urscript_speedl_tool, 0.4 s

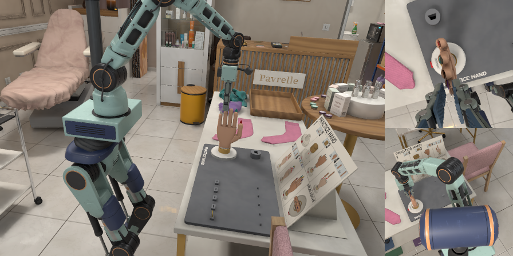R 170 439 1191, 0 100 0, -18 0 -98, 15. Base. Camera 693, 2 42 91, 100 -5 0

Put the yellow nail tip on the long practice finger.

speedl(in_tool([0.001, 0.006, -0.047, 0.00, 0.00, -0.04]), a=5)
rq_move(220)
set_base([0.000, 0.000, 0.000])
